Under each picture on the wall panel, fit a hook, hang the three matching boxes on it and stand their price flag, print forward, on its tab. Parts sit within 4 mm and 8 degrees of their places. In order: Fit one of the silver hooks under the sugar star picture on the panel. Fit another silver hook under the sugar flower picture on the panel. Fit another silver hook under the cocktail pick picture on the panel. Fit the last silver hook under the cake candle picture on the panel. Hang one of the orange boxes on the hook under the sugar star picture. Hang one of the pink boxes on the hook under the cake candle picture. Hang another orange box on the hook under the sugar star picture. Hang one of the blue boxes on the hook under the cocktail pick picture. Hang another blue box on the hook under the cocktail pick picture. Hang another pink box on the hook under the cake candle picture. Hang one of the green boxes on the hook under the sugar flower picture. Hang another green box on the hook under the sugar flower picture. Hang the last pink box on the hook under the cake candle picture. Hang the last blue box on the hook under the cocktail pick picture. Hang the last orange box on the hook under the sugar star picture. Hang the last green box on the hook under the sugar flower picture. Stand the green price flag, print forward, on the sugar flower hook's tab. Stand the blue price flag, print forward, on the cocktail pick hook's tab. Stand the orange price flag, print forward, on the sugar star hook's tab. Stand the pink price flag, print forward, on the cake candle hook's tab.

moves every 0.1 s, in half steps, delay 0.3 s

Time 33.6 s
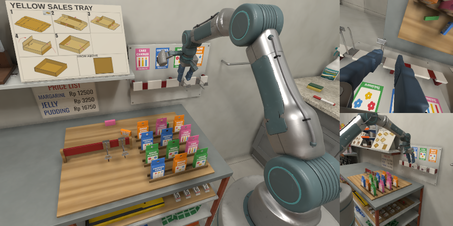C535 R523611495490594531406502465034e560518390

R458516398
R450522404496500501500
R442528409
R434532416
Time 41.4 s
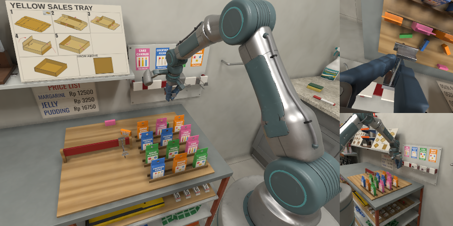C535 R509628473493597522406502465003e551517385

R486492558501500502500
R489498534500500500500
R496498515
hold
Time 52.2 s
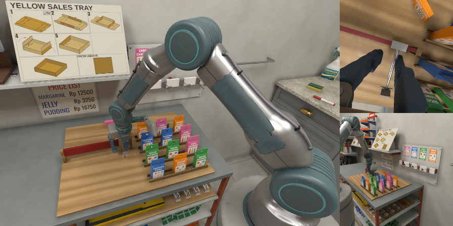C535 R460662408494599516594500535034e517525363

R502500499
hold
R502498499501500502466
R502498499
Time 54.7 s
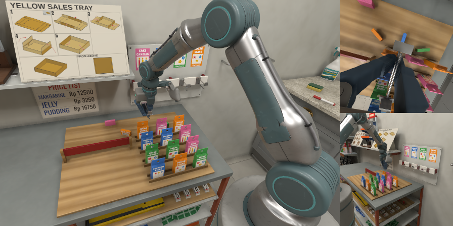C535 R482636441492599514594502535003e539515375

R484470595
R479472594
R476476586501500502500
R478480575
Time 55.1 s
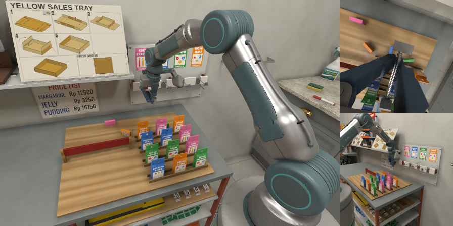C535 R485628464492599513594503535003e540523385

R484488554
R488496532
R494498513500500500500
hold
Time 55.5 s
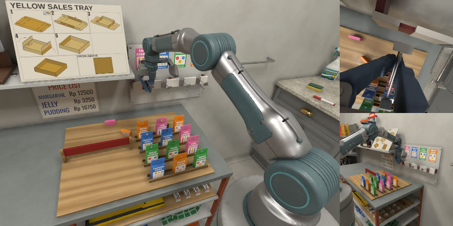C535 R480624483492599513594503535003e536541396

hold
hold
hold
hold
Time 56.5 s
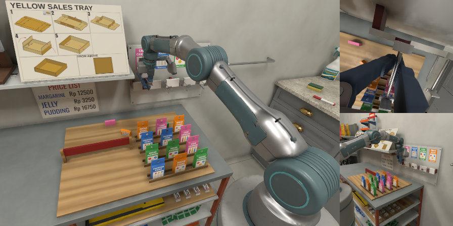C535 R478624488492599513594503535003e534549399

hold
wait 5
R501502502
R499506506502500499500
R500510507
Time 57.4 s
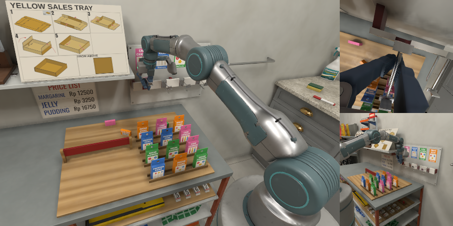C535 R478624488492599513594503535003e534549399

R499506506502500499500
R501504504
R501500504
R501506502
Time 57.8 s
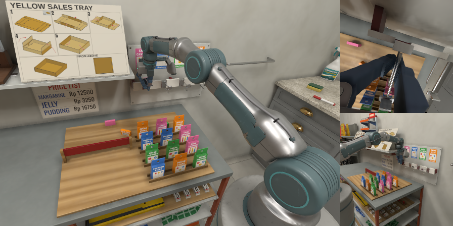C535 R477625489493599513594502535003e534552400

R502510499
R503516498
R503518498
R503512498
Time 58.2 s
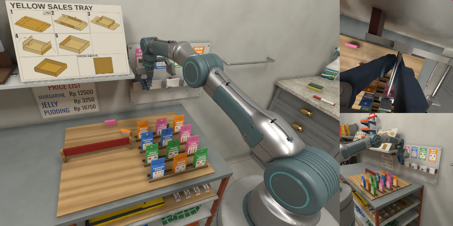C535 R477626491493599513594502535003e533557402

hold
hold
R502510496
R502520496501500502518
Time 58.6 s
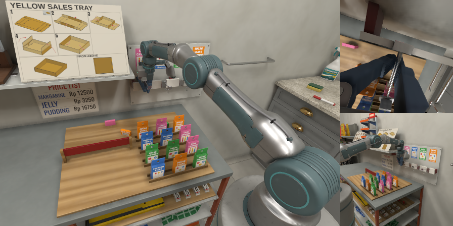C535 R477630491493599514594502535003e533557402

R504516495
hold
hold
hold
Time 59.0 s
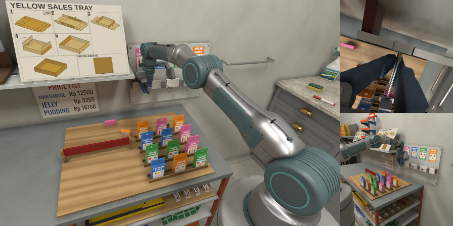C535 R477632491493599514594502535003e533557402

hold
R503492498
R509474496
R516452494
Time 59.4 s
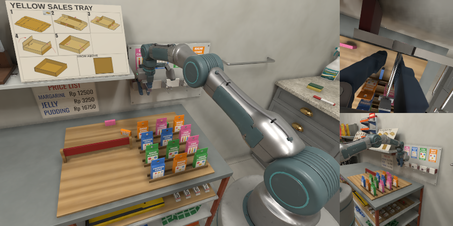C535 R477633491492599514594502535024e533556402

R519426489
R523414484500500500540
R533420473500500500540
R543442457500500500540
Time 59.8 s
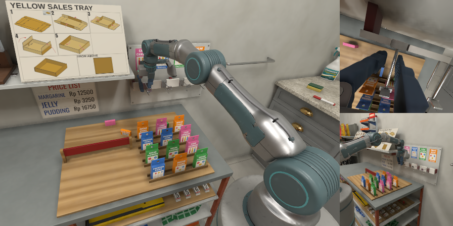C535 R479627490492599514594502535024e534553401

R545470434500500500540
R540494416499500498540
R530510405499500498540
R524516407499500498540
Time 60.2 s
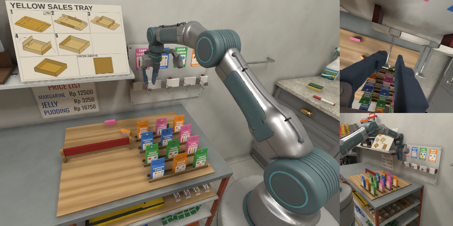C535 R486612484492599515594502535024e539536395

R520520415499500498534
R512520425
R508516444
R505508465
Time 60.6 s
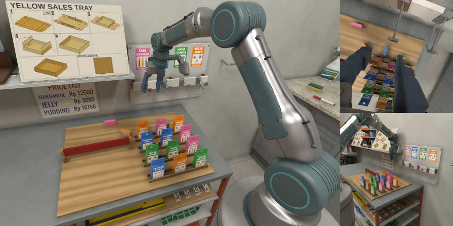C535 R492614466492599515594502535058e545517382

hold
R502498496
hold
hold
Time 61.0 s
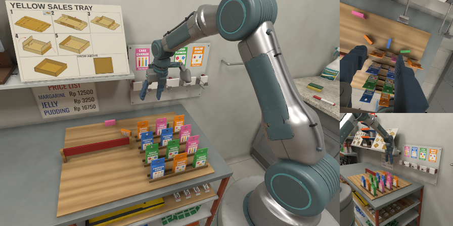C535 R493618454493599515594501535067e547511375

hold
hold
R501498497
hold
hold
R500498500
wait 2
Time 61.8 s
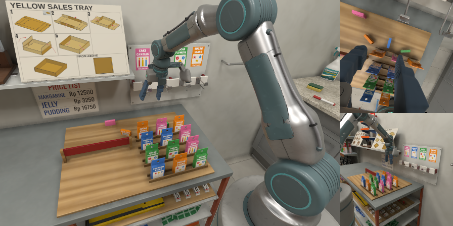C535 R493618454493599514594502535067e547511375

hold
R503502498
R503514498e498522504
R502532499e498540504
R501544497e498550504
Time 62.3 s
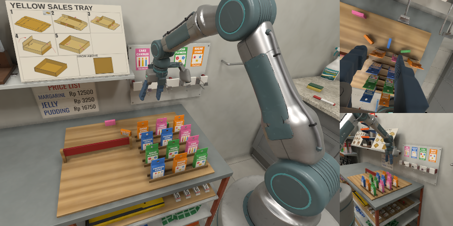C535 R493618454493599514594502535067e547511375

R501546497e496548505
R502542499e498546504
R502530499e499542503
R502512499e500526500
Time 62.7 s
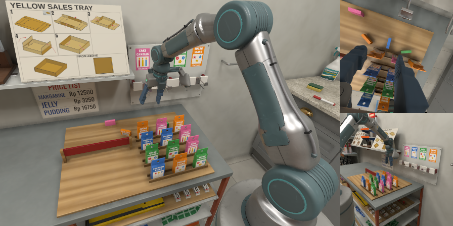C535 R493625454493599514594502535067e547517375

hold
hold
hold
hold
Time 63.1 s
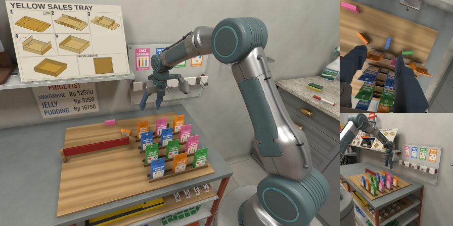C535 R493632454493599514594502535067e547525375

R496500491497528499500
R491502482493558500500
R488504479490570499500
R487506480490572499500
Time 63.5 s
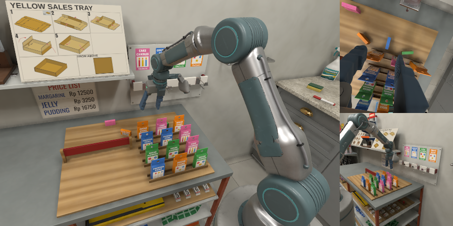C535 R493632454493599514594502535067e547525375

R486506478490574499500
R486504478489574502500
R487504477491572504500
R487504477492572506500
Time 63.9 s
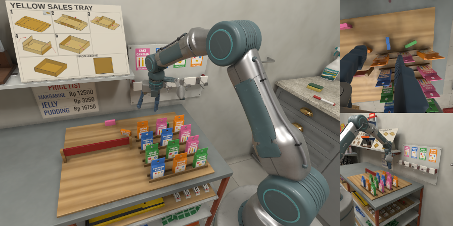C535 R490633450500600510599502488067e543527375

R484504477493572507500
R483504478494574509500
R483504478494574509500
R486502478494572509500
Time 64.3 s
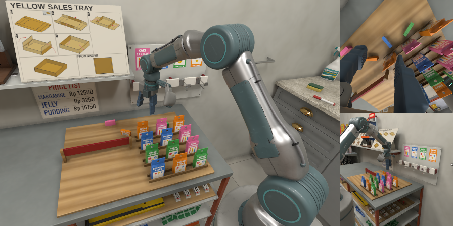C535 R487635446501600504582501443067e540529376

R484502480495572511500
R482504481498572511500
R484504480498572511500
R484504480499572510500
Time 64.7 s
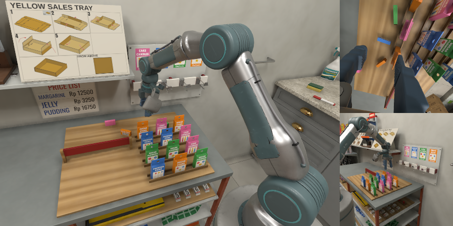C535 R483636442497600500539501408067e540529375

R482502481502574511500
R482502481502574511500
R483504482504572509500
R483504482506572508500
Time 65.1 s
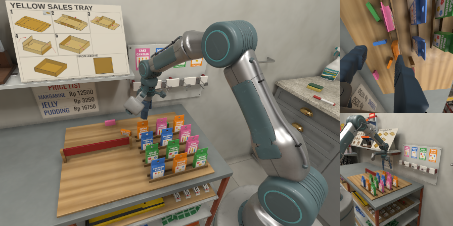C535 R479638437489599503478501402067e540526372

R483502482507572507500
R486502483507570507500
R488502486506556506500
R493500490505540504500
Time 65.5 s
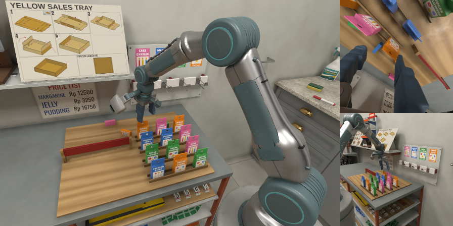C535 R475639434487598513430501428067e539524367

R498498497502520503500
R502498499501506502500
hold
hold
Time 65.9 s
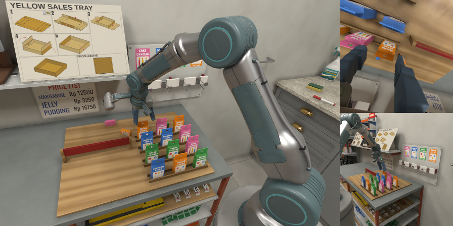C535 R471640431492597522407500463067e536523364

hold
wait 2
R506496501
hold
hold
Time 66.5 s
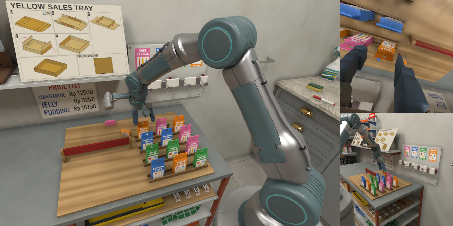C535 R471640431492597523406500466067e536523363

hold
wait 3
R503520501
R502542503
R502556503
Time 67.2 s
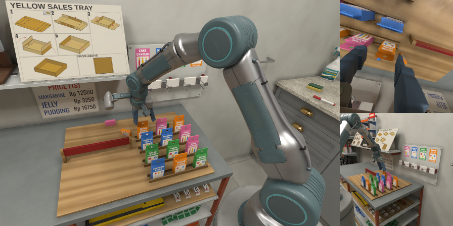C535 R472640431492597523406500466067e536523363

R502554503
R507544503
R508530502
R506514501
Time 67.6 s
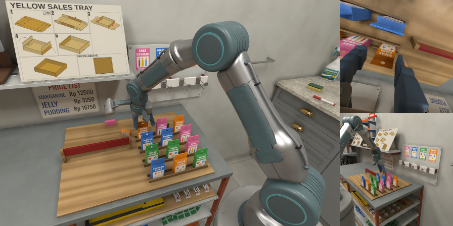C535 R472649432492597523406500466067e534527366

R503506501
hold
hold
R503496501500500500485
